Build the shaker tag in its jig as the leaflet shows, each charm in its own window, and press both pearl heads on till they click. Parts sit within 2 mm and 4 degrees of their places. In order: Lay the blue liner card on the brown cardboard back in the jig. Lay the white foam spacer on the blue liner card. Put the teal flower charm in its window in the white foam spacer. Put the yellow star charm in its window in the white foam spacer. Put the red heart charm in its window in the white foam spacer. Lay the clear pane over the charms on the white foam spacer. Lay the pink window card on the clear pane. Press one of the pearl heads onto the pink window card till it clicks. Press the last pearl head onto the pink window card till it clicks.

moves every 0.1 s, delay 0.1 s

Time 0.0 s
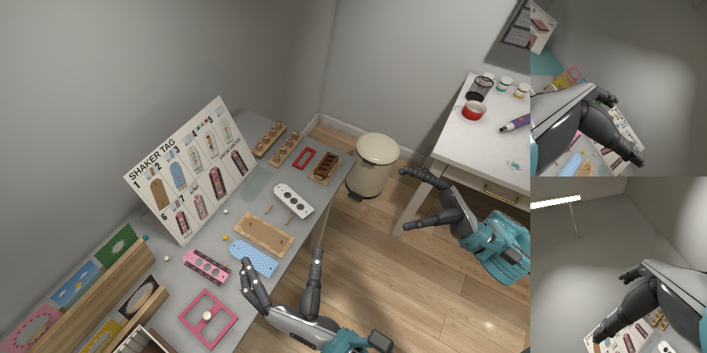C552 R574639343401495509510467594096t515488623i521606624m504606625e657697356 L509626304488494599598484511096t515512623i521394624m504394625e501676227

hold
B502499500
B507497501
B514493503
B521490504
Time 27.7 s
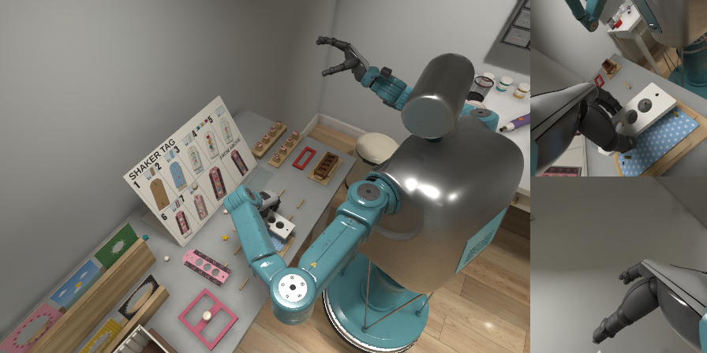C552 R543639470400495492494467594096t515488623i521606624m504606625e624697496 L501729385498600501442500418053t515490624i521422625m504421625e516674305

L491512489
L496508496
L499503499
hold
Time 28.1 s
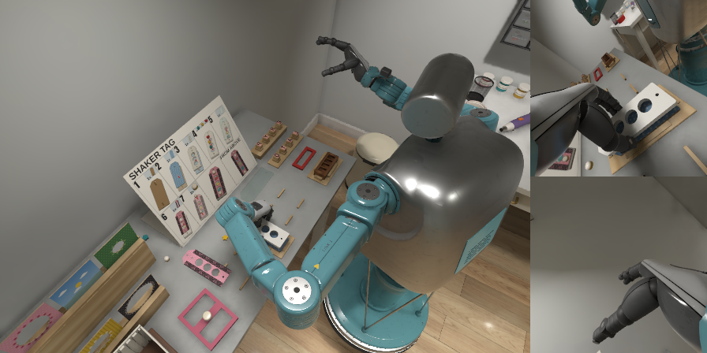C552 R543639470400495492494467594096t515488623i521606624m504606625e624697496 L498732380500600500446500416053t515490624i521422625m504421625e519673303

hold
hold
L501501500500499500500
L501503500
L501505501
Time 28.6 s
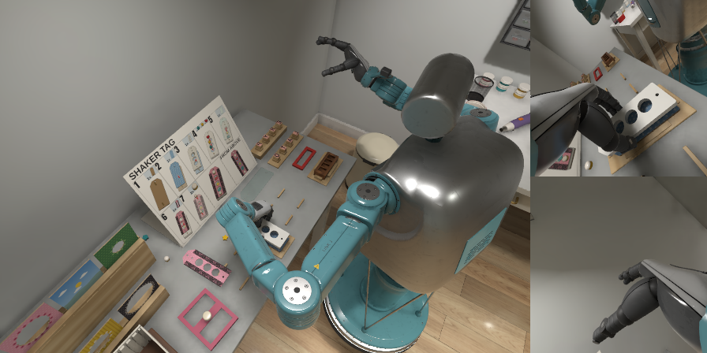C552 R543639470400495492494467594096t515488623i521606624m504606625e624697496 L498733380500600500446500416053t515490624i521422625m504421625e519673303

L500505501e500504499
L500505500
L500505500t502488499
L500506500
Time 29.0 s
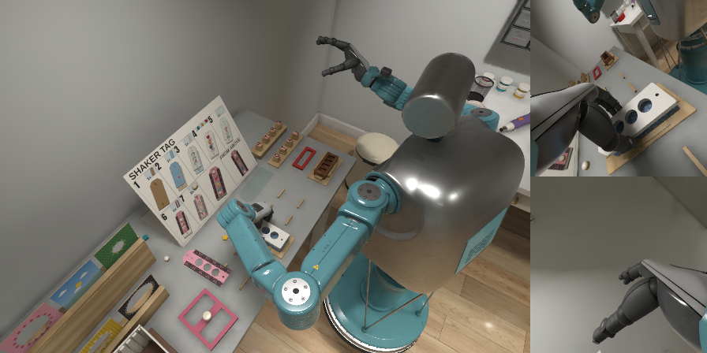C552 R543639470400495492494467594096t515488623i521606624m504606625e624696496 L498735381500600500446500416053t515490624i521422625m504421625e519674303

L500506500
L500505500
L500505500
L500506500
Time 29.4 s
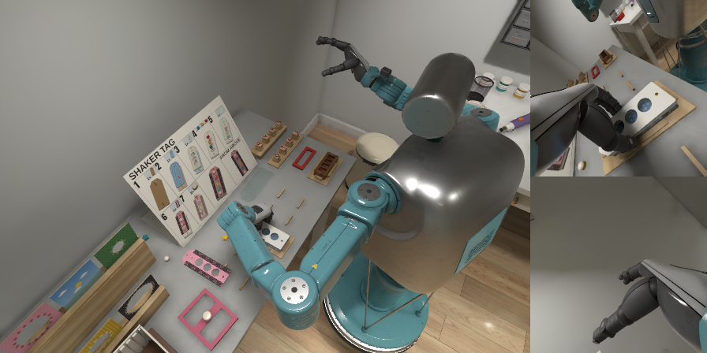C552 R543639470400495492494467594096t515488623i521606624m504606625e624696496 L498737381500600500446500416053t516490624i521421625m504421625e518674303

L500506500
L500504500
L500500500
hold
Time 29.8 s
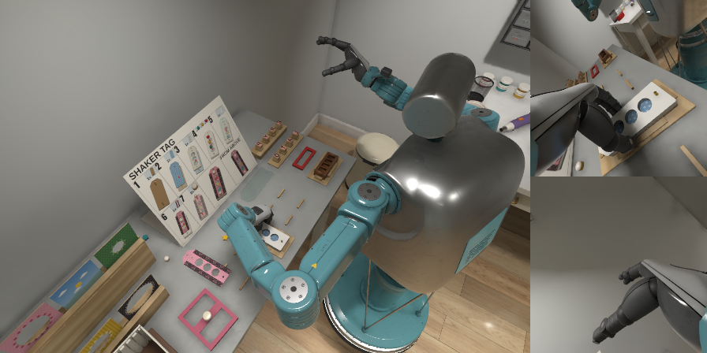C552 R544639470400495492494467594096t515488623i521606624m504606625e624696496 L498739381500600500446500416053t516490624i521422625m504421625e518674303

Lt500488499
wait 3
Lt500493500i500504500m500502500
Lt500499500i500501500m500501500
Lt500501500i500499500m500499500
Lt500501500i500498500m500498500
Lt500502500i500498500m500497500
L500500500t500502500i500497500m500497500
Lt500505500i500492500m500492500
Lt500503500m500491500
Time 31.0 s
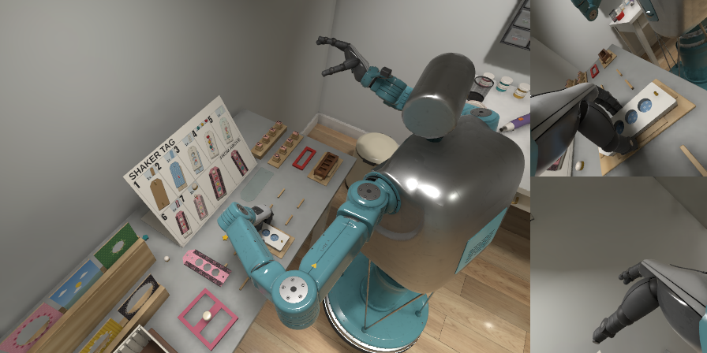C552 R543639470400495492494467594096t515488623i521606624m504606625e624696496 L498738381500600500446500416059t515493624i521419625m504419625e518674303

Lt500501500i500495500m500494500
Lt500499500i500499500m500499500
hold
Lt500499500
L500498500
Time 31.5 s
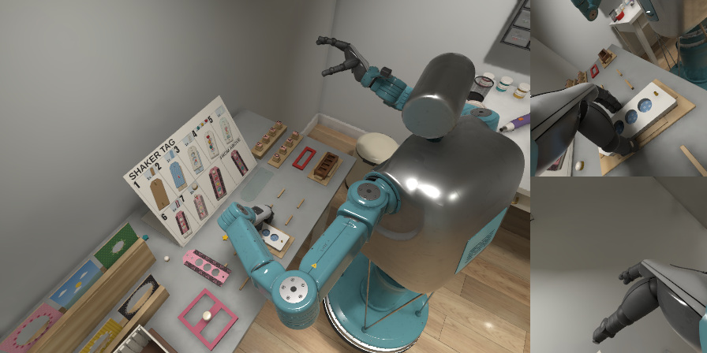C552 R543639470400495492494467594096t515488623i521606624m504606625e624696496 L498739381500600500446500416067t515495624i521412625m504412625e518674303

L500492500
L500485500
L500479500
L500478500
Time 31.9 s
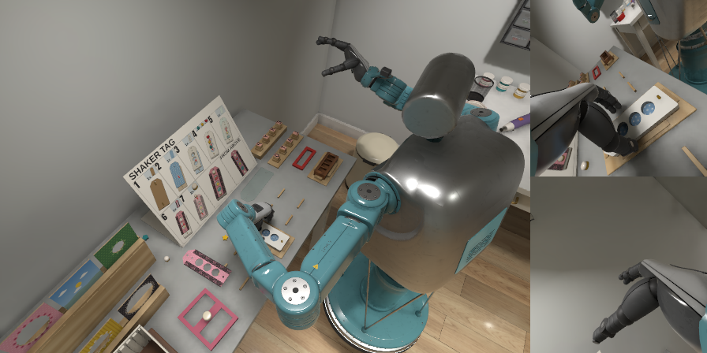C552 R543639470400495492494467594096t515488623i521606624m504606625e624696496 L498734381500600500446500416067t515494624i521412625m504412625e519674303

L500482500
L500488500
hold
L500499500
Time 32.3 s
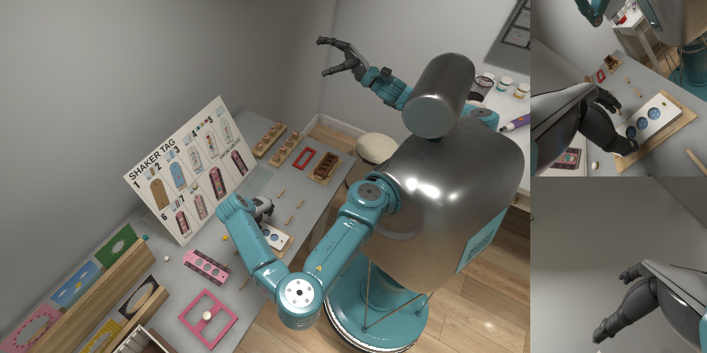C552 R543639470400495492494467594096t515488623i521606624m504606625e624696496 L498727381500600500446500416067t515494624i521412625m504412625e519673302

L500500500
hold
Li500499500
Lt500503500i499496500m500510497
Lt500509500i497489500m500527486
Lt500515499i495486499m501541464
Lt500515498i495487498m502534458
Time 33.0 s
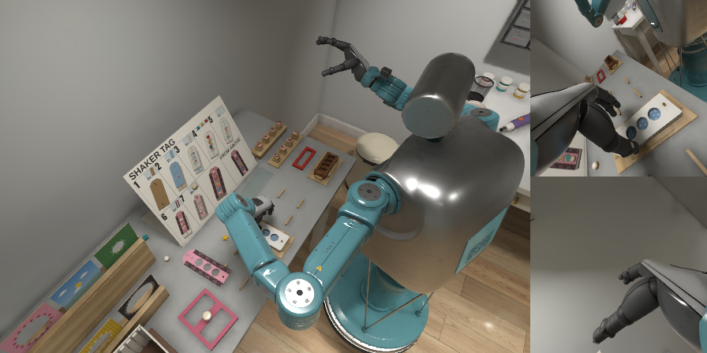C552 R543639470400495492494467594096t515488623i521606624m504606625e624696496 L498727381500600500446500416067t515499625i519405626m504430617e519673302

Li497492498m502518467
Lt500505499
Lm500502493
Lm500500495
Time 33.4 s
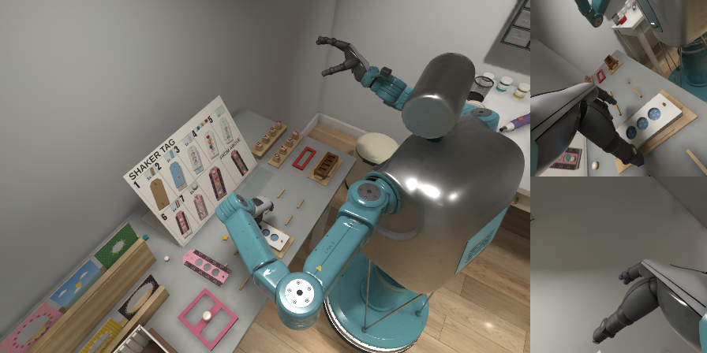C552 R543639470400495492494467594096t515488623i521606624m504606625e624696496 L498727381500600500446500416071t515512623i515394624m506457579e519673302

hold
hold
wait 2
L496499498501497501500t500490502i500511502
L492498495502493503500t500484502i500516501
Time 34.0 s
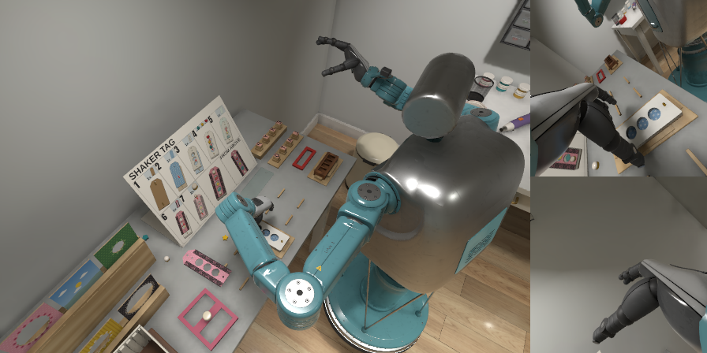C552 R543639470400495492494467594096t515488623i521606624m504606625e624696496 L498727381500600500446500416072t515513623i515394623m506457574e519673302

L488497492504490506500t500484499i500517496
L485496490505487508500t500488495i500513490
L482495489506486508500t500490488i500512483
L480495489506485508500t501489484i501511487e521504488
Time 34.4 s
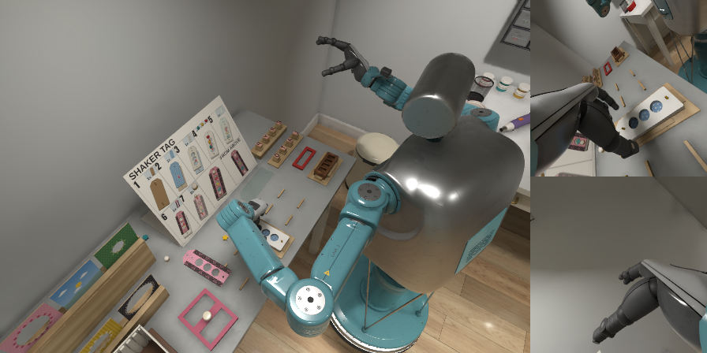C552 R543639470400495492494467594096t515488623i521606624m504606625e624696496 L493726378492600504458501409045t515495623i515414621m506457574e526673298

L480495488506485509500t501490487i501510492e522505489
L481496488506484509500t501488492i501510498e522504490
L481496489506484509500t501490497i501505500
L480495489506484509500t500495499i500504500
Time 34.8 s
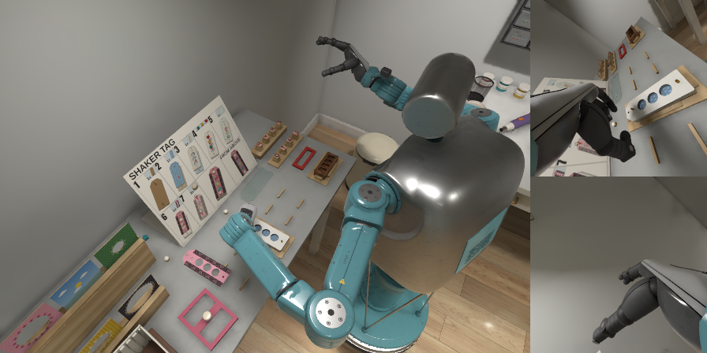C552 R543639470400495492494467594096t515488623i521606624m504606625e624697496 L484724373478597510479505402025t516482607i517428608m506457574e535675294

L479496489506484508500i500502500
L478497489506484506500
L476497489507484505500t500499500
L476497489508484505500t500500499i500501500
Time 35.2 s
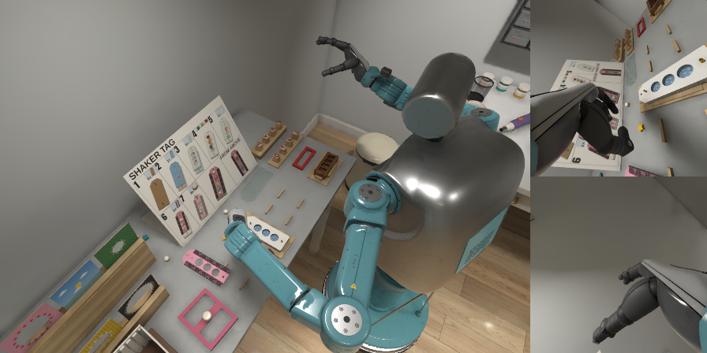C552 R543639470400495492494467594096t515488623i521606624m504606625e624696496 L475722368465593511502513401018t516477607i517432608m506457574e542675291

L475498489508483504500t501498499i501503499m500500498
L473498490508483502500t501500500i500501500m500499500
L472499491508483501500t500497500i500502499m500500499
L472500491509484499500t500499501i499498501m500500501e492499503
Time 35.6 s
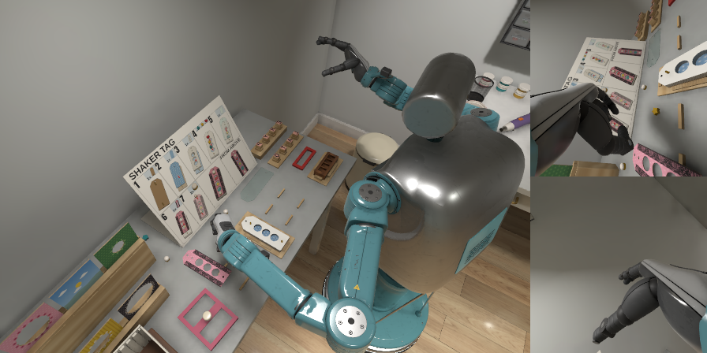C552 R544639470400495492494467594096t515488623i521606624m504606625e624696496 L464721364458590512525524406015t517476606i518434607m506456573e543675291

L472501492509484498500e491500503
L471501492510485497500i500498500e487499505
L470502493510485495500e484497506
L469502493510485495500
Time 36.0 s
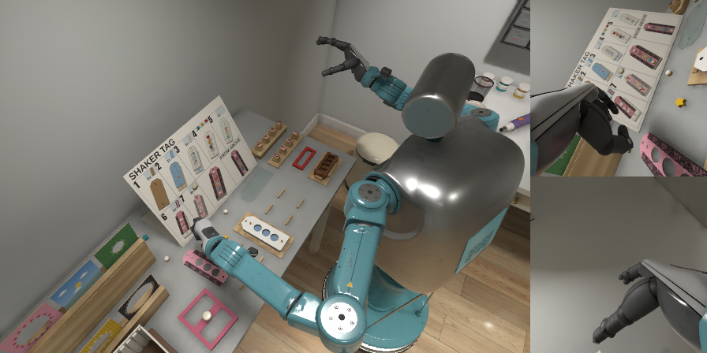C552 R543639470400495492494467594096t515488623i521606624m504606625e624696496 L452721360457589514546535419015t517474607i517432608m506456574e539674292

L468502494510485495500
L467503496509486494500
L465503501507487493500
L465503506505489493500
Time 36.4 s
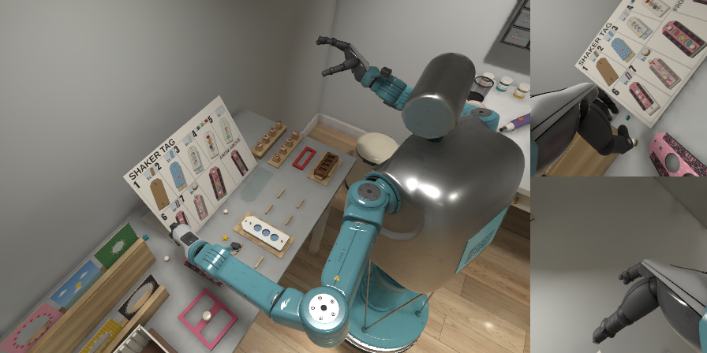C552 R543639470400495492494467594096t515488623i521606624m504606625e624696496 L438722358462590519565541436015t517474607i517432607m506456574e531673296

L468503511503491494500
L471502514501494494500
L476502513500496495500
L482502510500497496500
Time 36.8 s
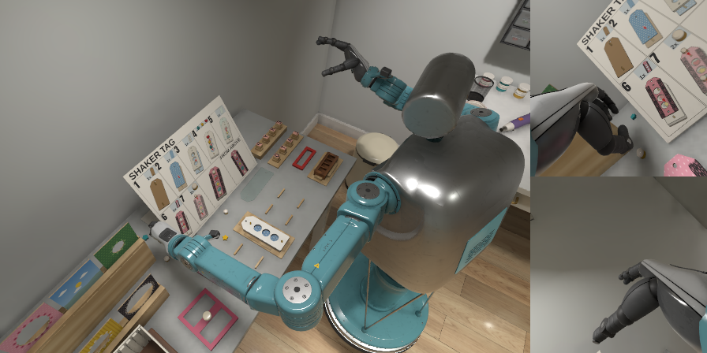C552 R543639470400495492494467594096t515488623i521606624m504606625e624696496 L425724362469593520577537448015t517474607i517432607m506456574e518672303

L490501506
hold
hold
hold
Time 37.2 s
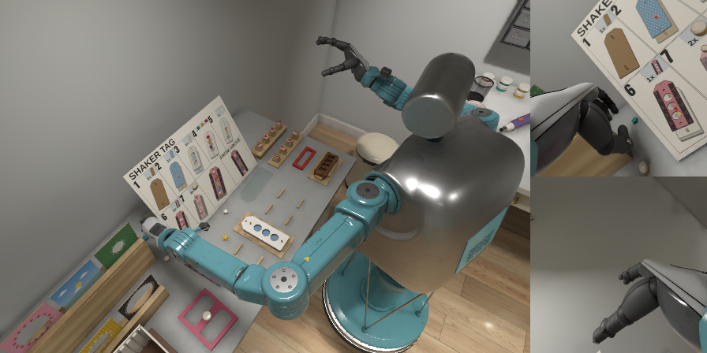C552 R543639470400495492494467594096t515488623i521606624m504606625e624696496 L420724365472594519580534450015t517474607i517432607m506456574e513673308

hold
L498503502499498499500
L495505504498495497500
L492507506497492496500
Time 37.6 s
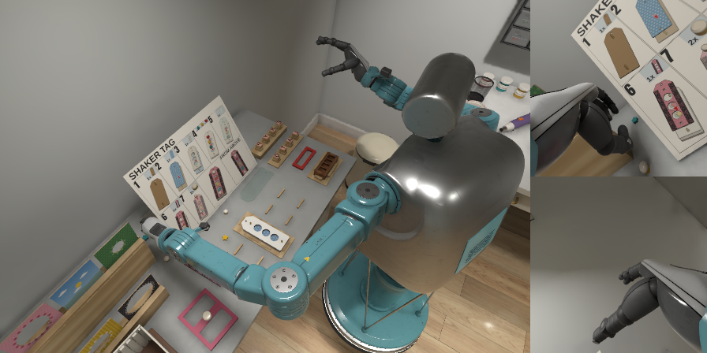C552 R543639470400495492494467594096t515488623i521606624m504606625e624696496 L420725365472594518580534451015t517474607i517432607m506456574e513673308

L490508507496490495500
L489509507496491495500
L489510507497493495500
L489510506498495495500
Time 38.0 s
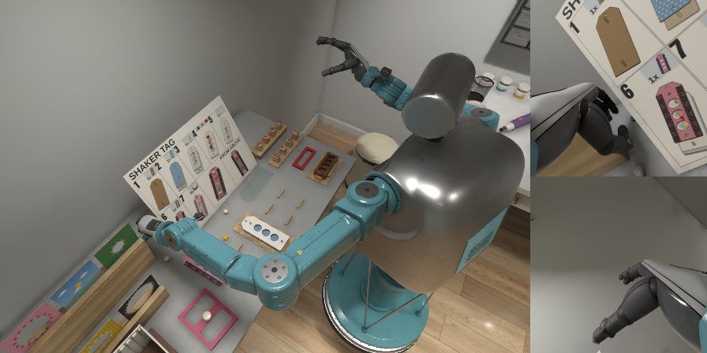C552 R543639470400495492494467594096t515488623i521606624m504606625e624696496 L416728368477597510588525460015t517474607i517432607m506456574e507673313

L489509506498497495500
L490509505498498495500
L491508504498499496500
L491508504498499496500
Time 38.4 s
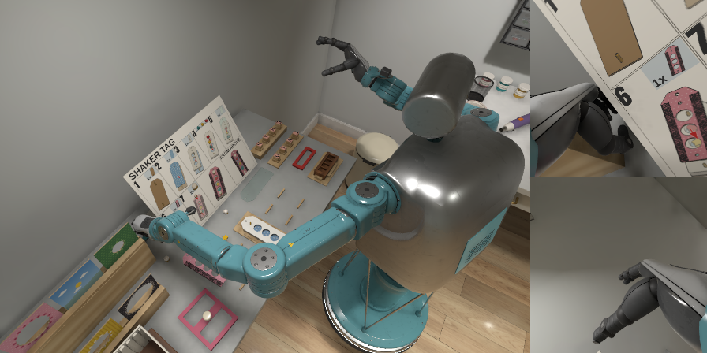C552 R543639470400495492494467594096t515488623i521606624m504606625e624696496 L412732370484599506592517464015t517474607i517432607m506456574e502675320

L490508504498499496500
L490509504498499496500
L490509504498499496500
L491509504498499496500
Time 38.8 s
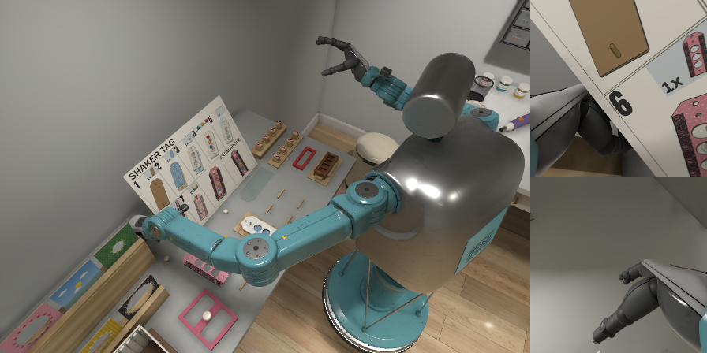C552 R543639470400495492494467594096t515488623i521606624m504606625e624696496 L408736372490599504593510465015t517474607i517432607m506456574e498677327

L491508504498499496500
L491508504498499496500
L493509504499500497500
L496509502499500498500
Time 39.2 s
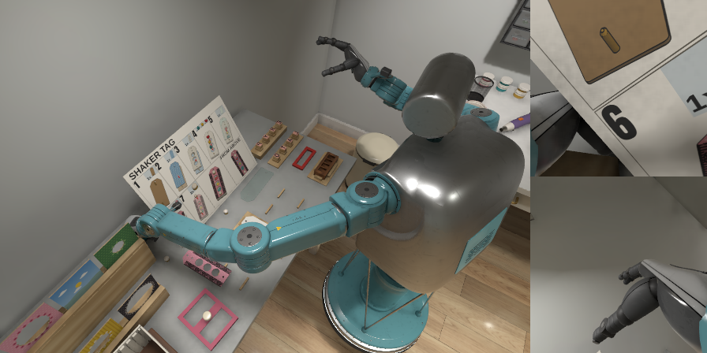C552 R543639470400495492494467594096t515488623i521606624m504606625e624696496 L404739373497600501594504466015t517474607i517432607m506456574e494680336

L498508500
hold
L500502500
hold
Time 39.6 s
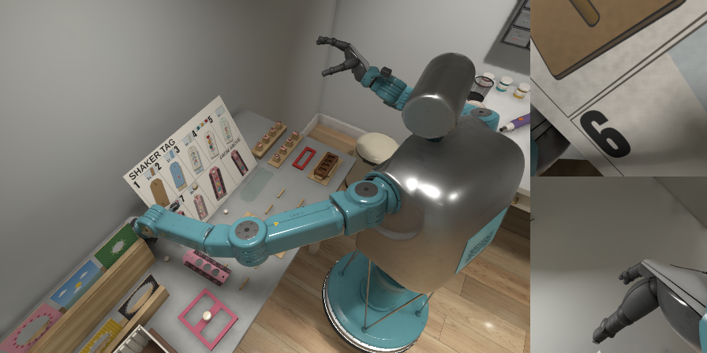C552 R543639470400495492494467594096t515488623i521606624m504606625e624696496 L403743374498600500594502466015t517474607i517432607m506456574e493681340

hold
hold
L500501500
L500503500
L500504500
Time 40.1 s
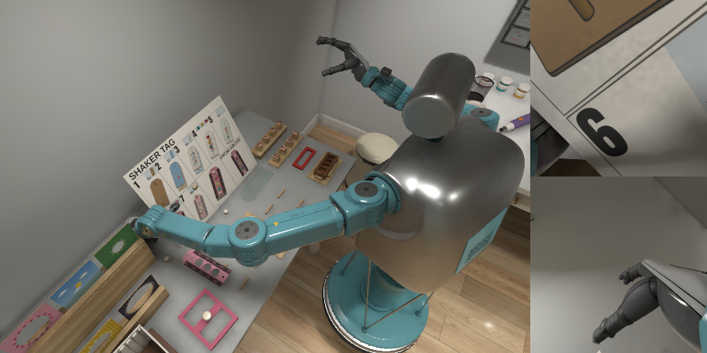C552 R543639470400495492494467594096t515488623i521606624m504606625e624696496 L403743374498600500594502466015t517474607i517432607m506456574e493681340

L500504500
L500504501
L500504501
L500504500501499500500
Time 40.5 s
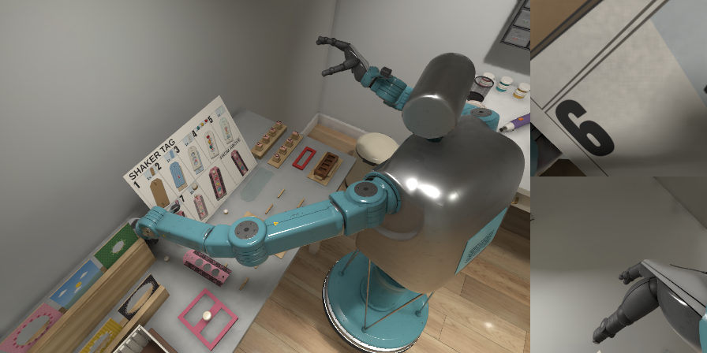C552 R543639470400495492494467594096t515488623i521606624m504606625e624696496 L403745374498600500594502466015t517474607i517432607m506456574e493682340

L500505500
L500504500
L500500500
hold
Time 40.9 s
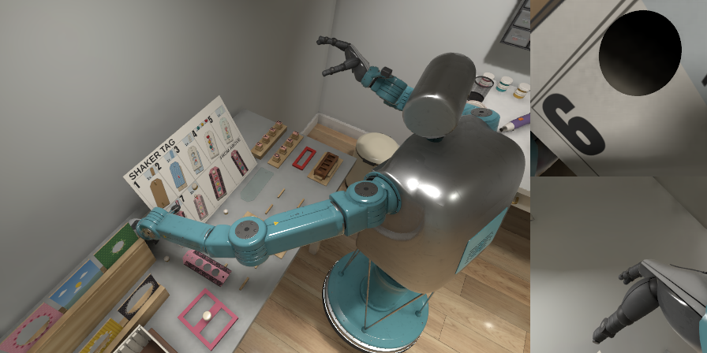C552 R544639470400495492494467594096t515488623i521606624m504606625e624696496 L404746374498600501594502467015t517474606i517432607m506456574e493682340

hold
hold
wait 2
L500498500t501496500i500503501
L500496500t500495500i500504501
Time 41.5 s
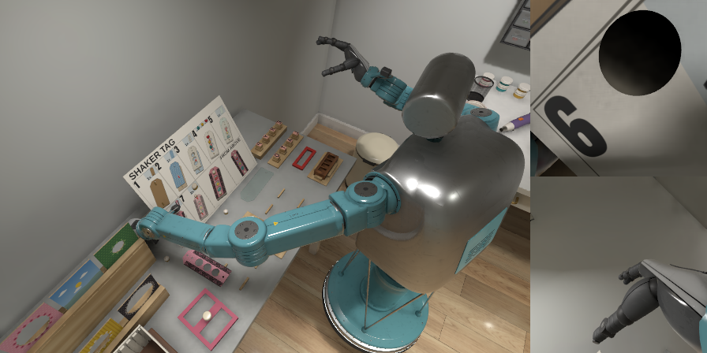C552 R543639470400495492494467594096t515488623i521606624m504606625e624696496 L403745374498600501594502466015t517474607i517432607m506456574e493682340

Li500505500
Lt500497500i500505500
Li501506500
Li501505500
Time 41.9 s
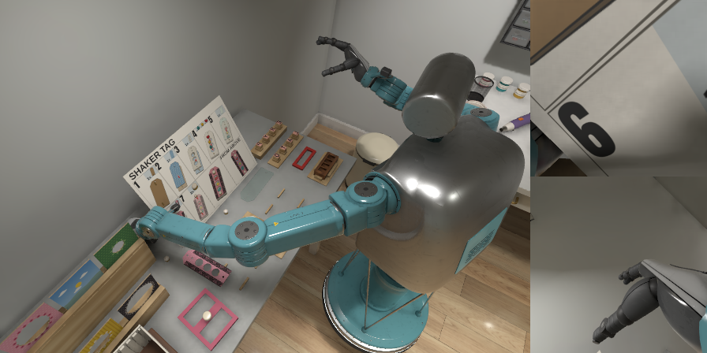C552 R543639470400495492494467594096t515488623i521606624m504606625e624696496 L404744374498600501594502466007t517469607i518437608m506456574e493682340

Lt501498500i501506500
Lt500501499i500501499
Lt500498498i500503498m500500497
hold
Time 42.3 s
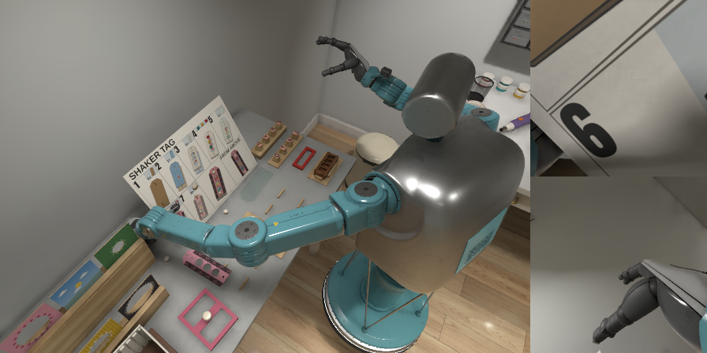C552 R543639470400495492494467594096t515488623i521606624m504606625e624696496 L403744374498600501594502467006t518470607i518440608m506456574e493682340

L500500500t500496499i500504499m500500497
L500497500m500500497
L500493500i501504498m500500497
L500491499500501500500m500500497
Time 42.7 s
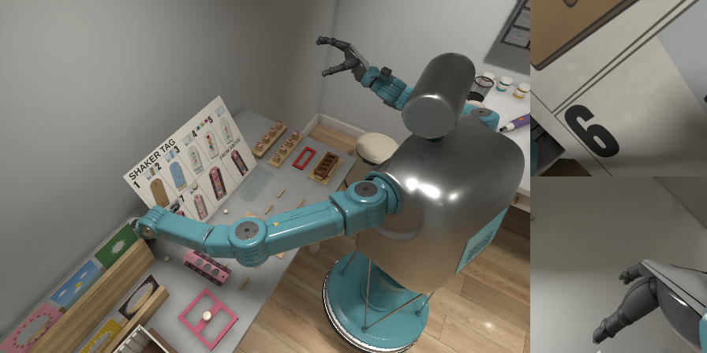C552 R543639470400495492494467594096t515488623i521606624m504606625e624696496 L404743374498600501594502466005t517468607i518440609m506456570e493682340

L501490499500501501500
L504490498500501502500m500500497
L508490496501501504500
L511490495502501505500
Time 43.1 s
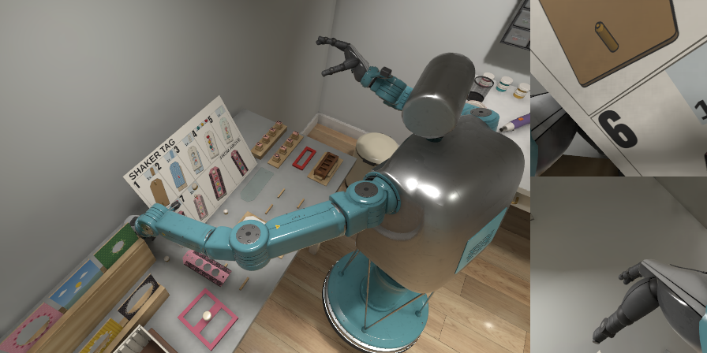C552 R543639470400495492494467594096t515488623i521606624m504606625e624696496 L404739373496600501594504465005t517468607i518440608m506456567e494680337

L512490495502501505500m500499498
L511490496502501505500
L511490496502501505500
L511490495502501504500
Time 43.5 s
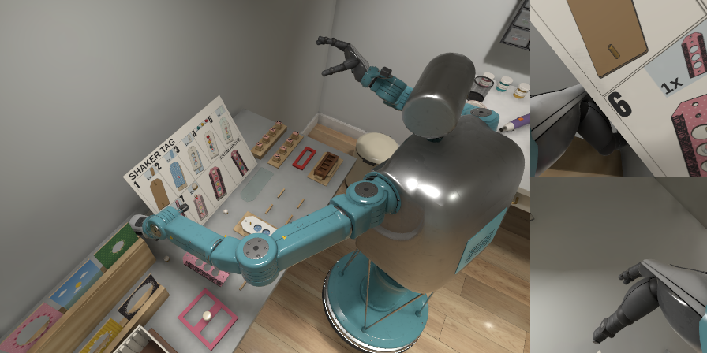C552 R543639470400495492494467594096t515488623i521606624m504606625e624696496 L409735371488599504593512464005t517468607i518440608m506455564e498677327

L511490495503501504500
L512490494503502505500
L513490494502503506500
L512490493502504506500
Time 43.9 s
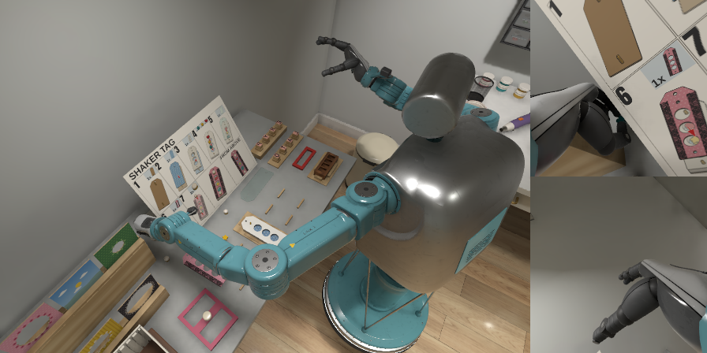C552 R543639470400495492494467594096t515488623i521606624m504606625e624696496 L414730369481598508590521463006t517468607i518440608m506455564e503674318

L511490493503506505500
L510491492503509505500
L510491492503510505500
L508493494503509505500
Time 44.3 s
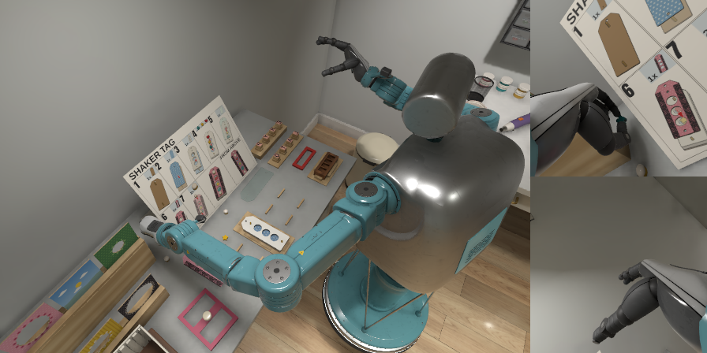C552 R543639470400495492494467594096t515488623i521606624m504606625e624696496 L418726366474596513584529455005t517468607i518440608m506455564e509672311

L505495496502507503500
L502498498
L501499499501501500500
hold
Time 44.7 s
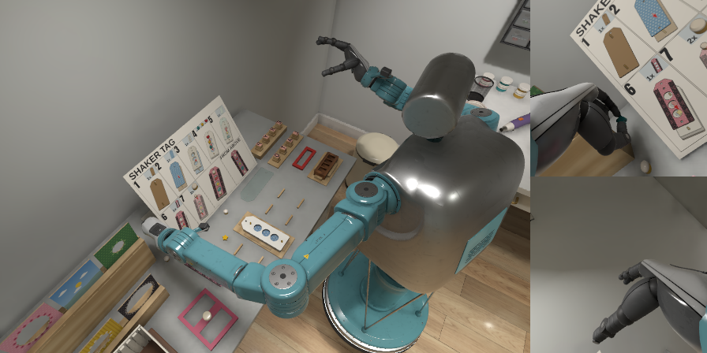C552 R543639470400495492494467594096t515488623i521606624m504606625e624696496 L420724365471594518579534449005t517468607i518440608m506455564e513671308

hold
hold
L509499496500501502500
L519498491500502504500e519496484
